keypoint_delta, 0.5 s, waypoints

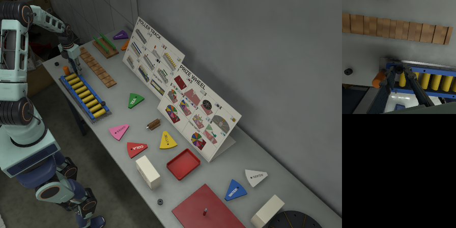R -531 1147 1157, 0 100 0, 87 0 -49, 25. Base. Camera 1223, 1 80 59, 100 -1 0

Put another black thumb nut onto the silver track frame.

R502501498543500515456500486 B500500500
